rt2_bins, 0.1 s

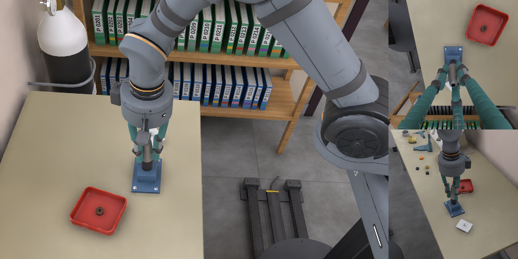R 552 -142 95, 0 0 -100, 73 68 0, 26. Camera 511 371 781, -7 -65 -76, -100 0 10

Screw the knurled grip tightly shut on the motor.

0 128 128 128 128 128 128 180
